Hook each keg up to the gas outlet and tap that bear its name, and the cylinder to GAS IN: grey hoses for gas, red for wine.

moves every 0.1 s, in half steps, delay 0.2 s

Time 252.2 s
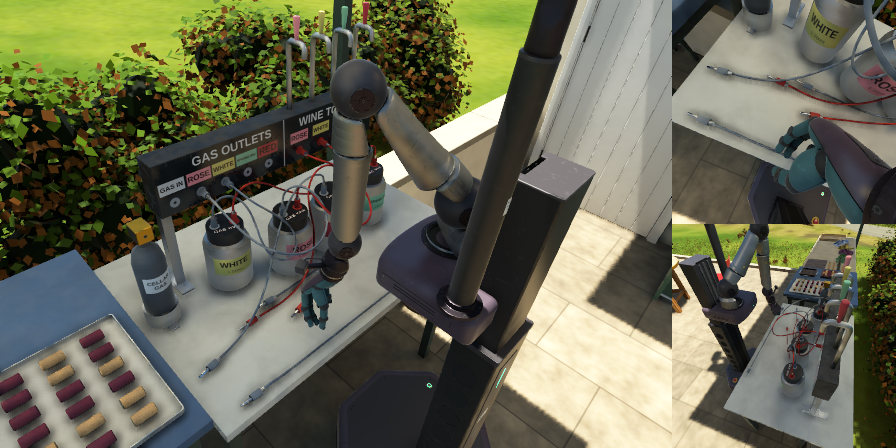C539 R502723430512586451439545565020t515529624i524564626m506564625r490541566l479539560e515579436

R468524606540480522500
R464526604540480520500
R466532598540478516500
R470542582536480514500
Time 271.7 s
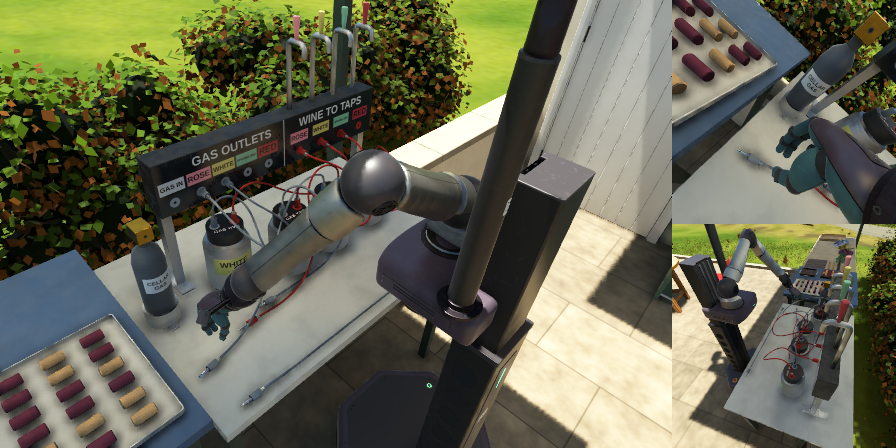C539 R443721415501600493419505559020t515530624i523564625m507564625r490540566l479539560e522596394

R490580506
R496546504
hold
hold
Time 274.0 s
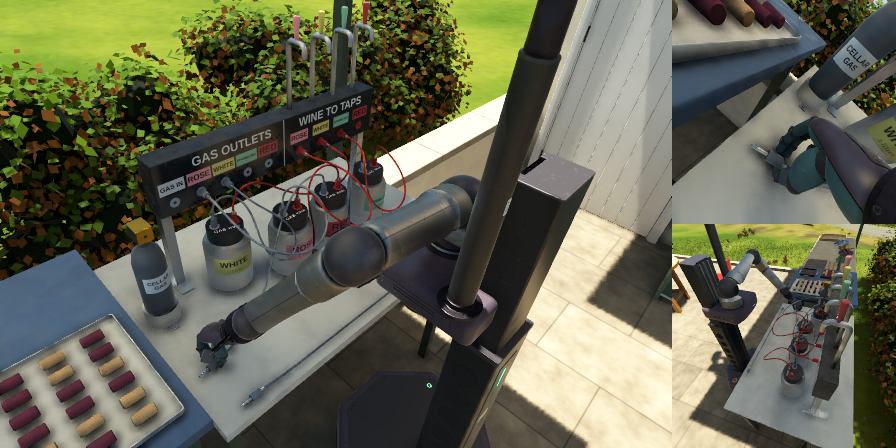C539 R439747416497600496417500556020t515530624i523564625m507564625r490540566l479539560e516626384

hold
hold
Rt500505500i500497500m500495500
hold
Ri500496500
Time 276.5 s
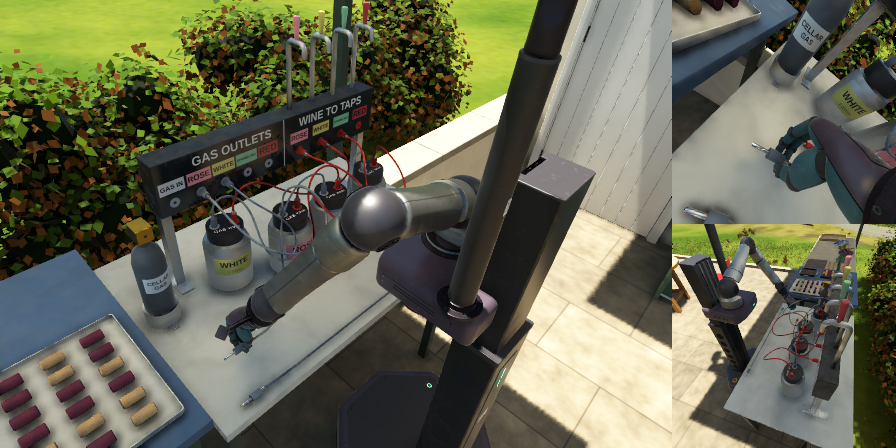C539 R460733419505599489434512575010t515535623i524562625m506559625r490542557l478541551e522607386

R612448528492544476500e520420548
R608448530494544476500e518424552
R606446532494544476500e520428552
R602442534496544476500
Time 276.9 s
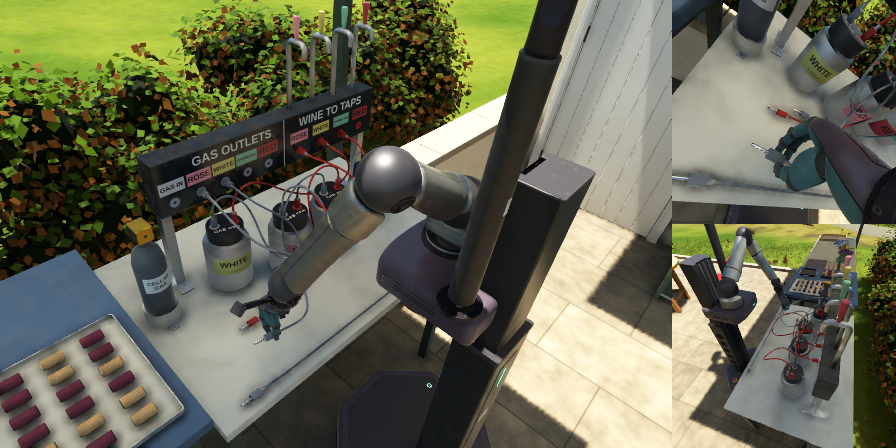C539 R478725422514597482457523588010t515535623i524562625m506559625r490543556l478542551e527593391

R598438534496544478500
R594432536496544478500
R588428538498546478500
R582420542500546478500
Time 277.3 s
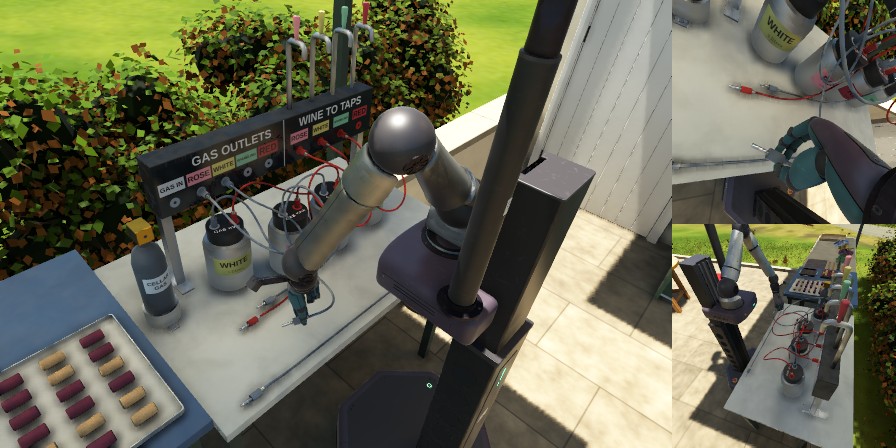C539 R495715427520595475483529594010t515535623i524562625m506559625r490543556l478542551e531581400

R574412544502546480500
R568404548504546480500
R562396550504546482500
R554388554506546484500
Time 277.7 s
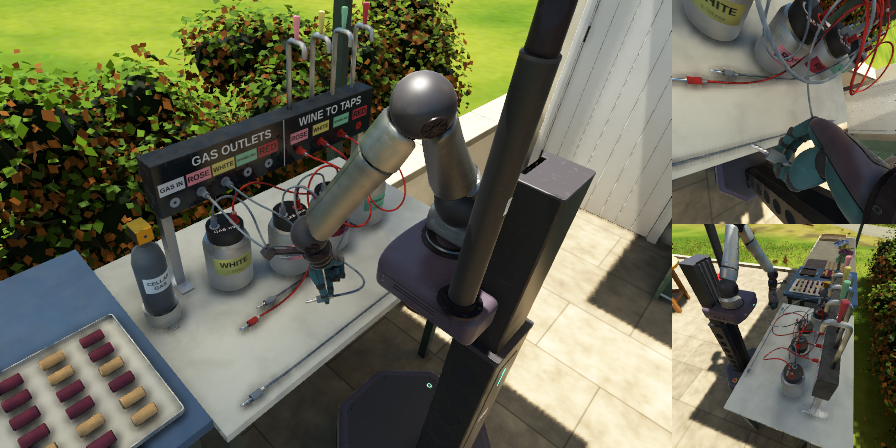C539 R508702434523592469511529595010t515535623i524562625m506559625r490543556l478542551e539571408

R548382560508546486500
R538380566512544490500
R528378572514544492500
R516380576516542496500
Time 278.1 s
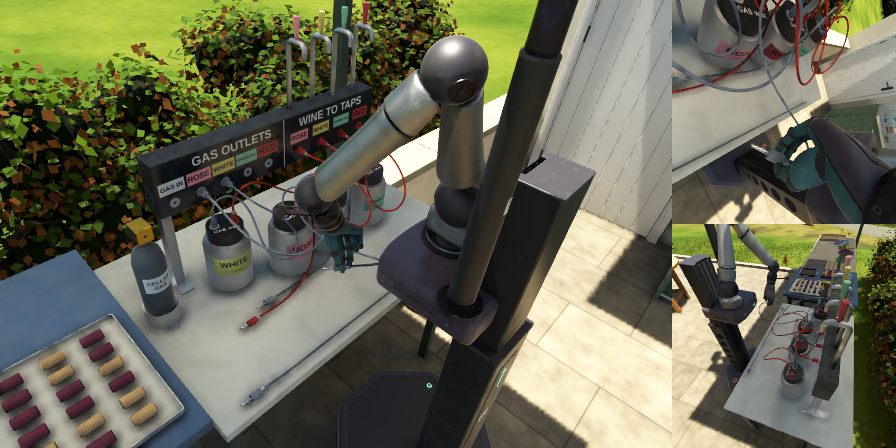C539 R517683443522591466538524589010t515535623i524562625m506559625r490543556l478542551e550561419

R506384584518540500500
R492392592518538506500
R482400600520536510500
R468416608520532514500
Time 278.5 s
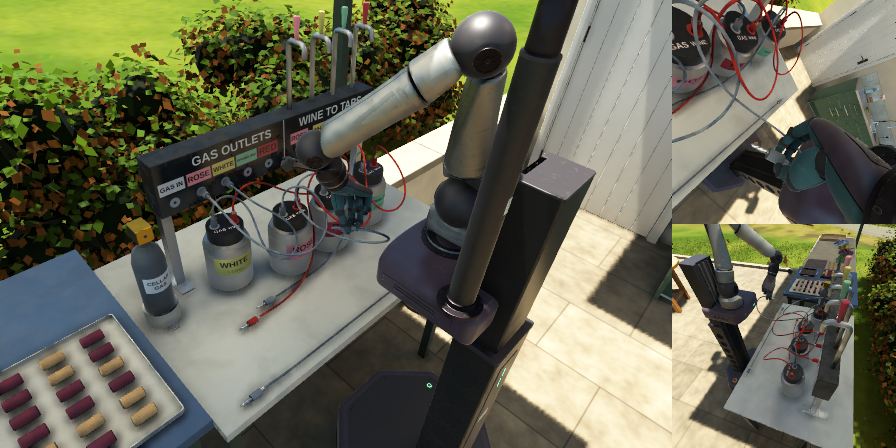C539 R519662457514594470560516578010t515535623i524562625m506559625r490543556l478542551e565554433

R456434614522530516500
R444458618520526520500
R436480620520524520500e424520464
R432502620516520520500e400530462
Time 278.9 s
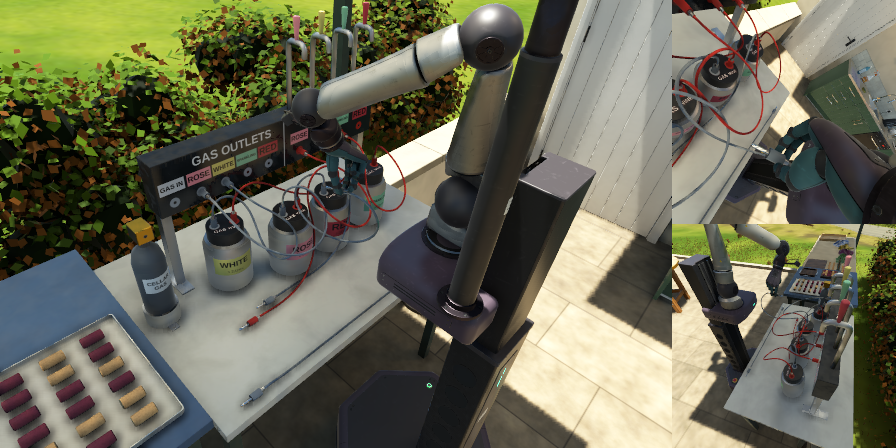C539 R511650475501598479572514568010t515535623i524562625m506559625r490543556l478542551e565554435

R428518616514516520500e384538470
R426534612512508518500
R424546608510502518500
R424560604508496514500
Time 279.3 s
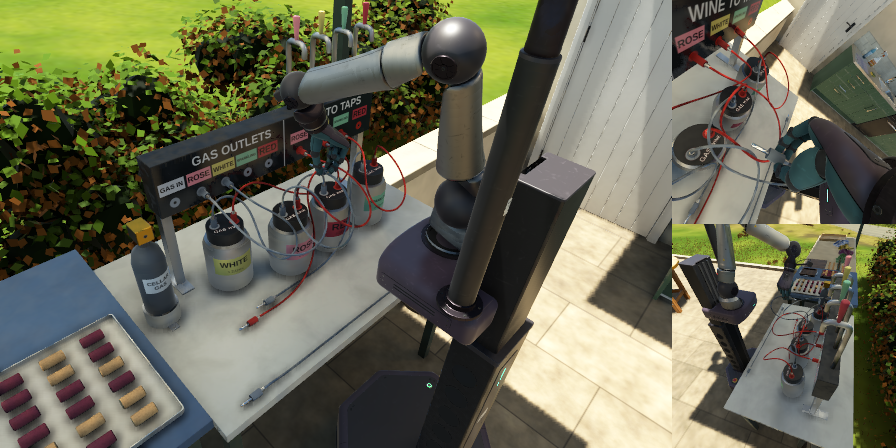C539 R499652494489599487577516562010t515535623i524562625m506559625r490543556l478542551e547559430

R424568598506496512500
R428576590504496510500
R432580582502496508500
R440576568
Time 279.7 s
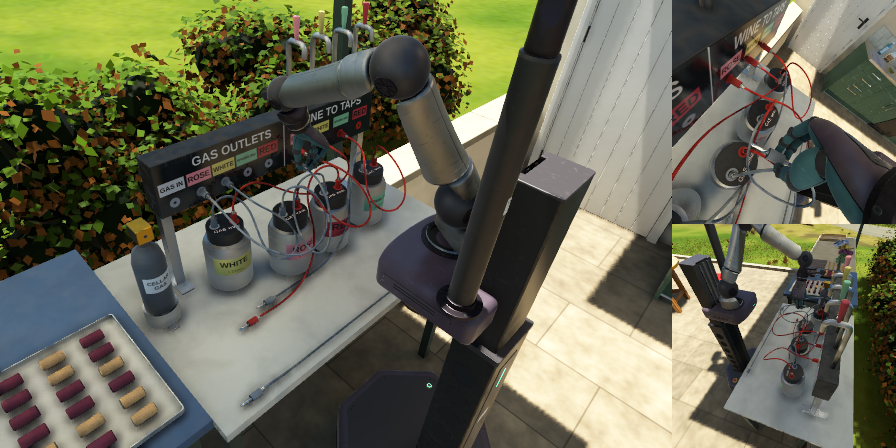C539 R487661509483598490575519563010t515535623i524562625m506559625r490543556l478542551e532566433

R450566554
R468544534
hold
R496508506
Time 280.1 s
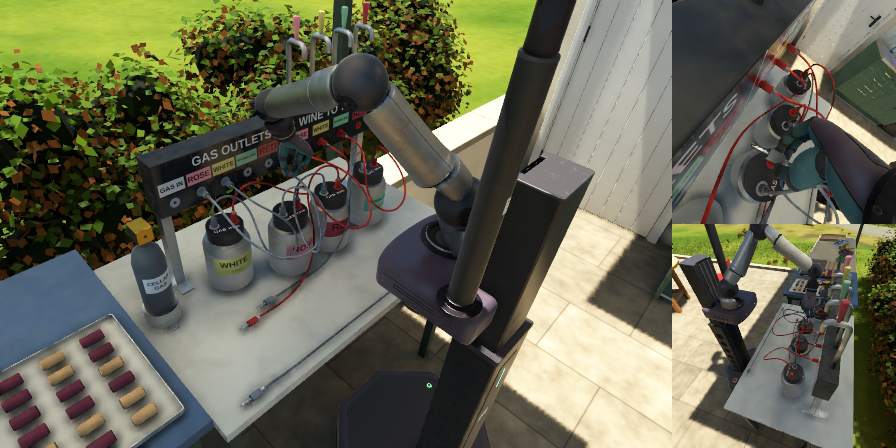C539 R478673520481598491574520564010t515535623i524562625m506559625r490543556l478542551e517576441

hold
R502500500500500502500
hold
hold
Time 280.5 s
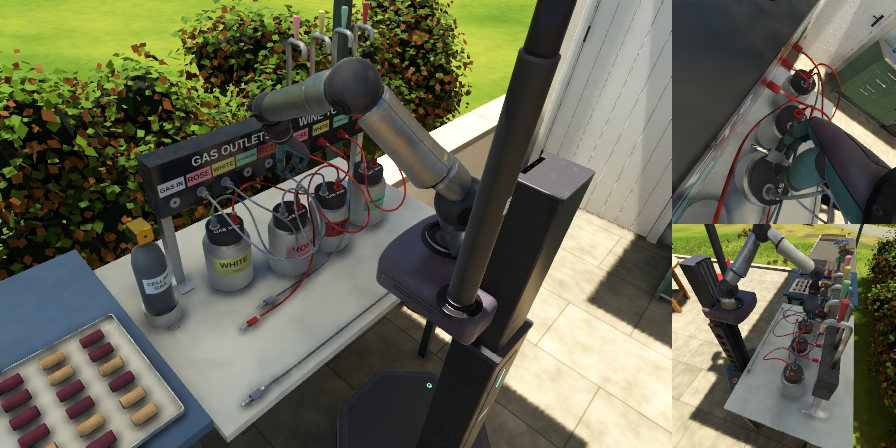C539 R476675522481598491574521564010t515535623i524562625m506559625r490543556l478542551e515579443

R496498506500502500500
R490498514500504498500
R484500518498506498500
R484500520498506498500
R484498518
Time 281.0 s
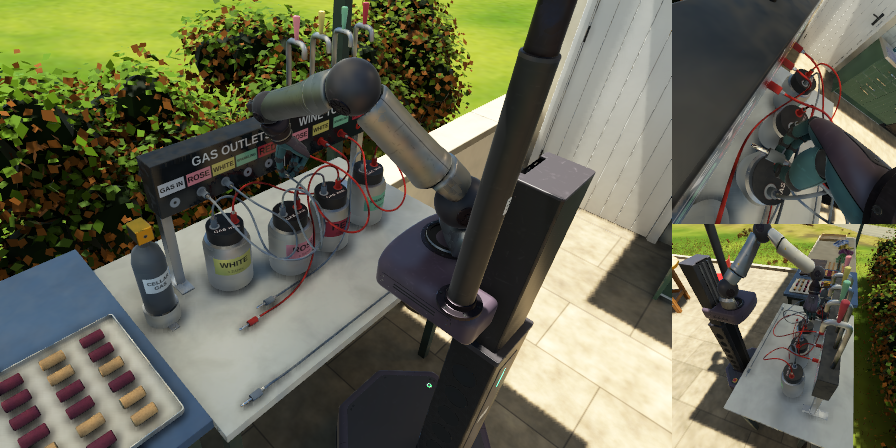C539 R475675522481598491574521564010t515535623i524562625m506559625r490543556l478542551e514579444

R486498516
R488498514
R490498512
R494500510
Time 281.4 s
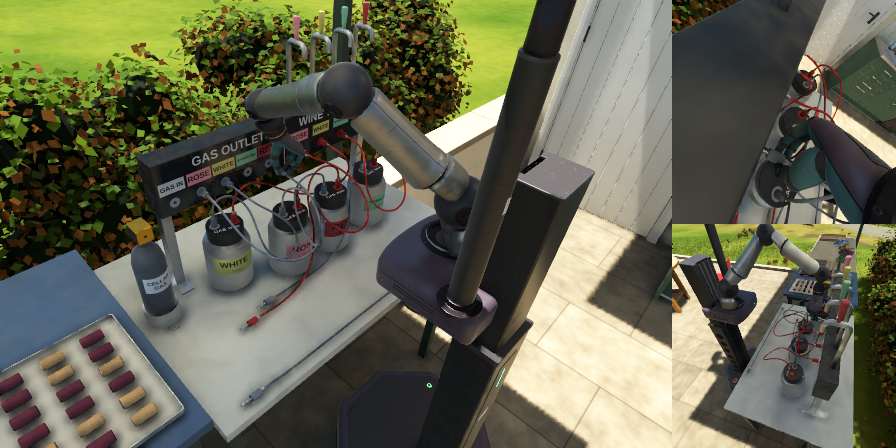C539 R472675525482598490576520561010t515535623i524562625m506559625r490543556l478542551e511582447

hold
hold
hold
hold
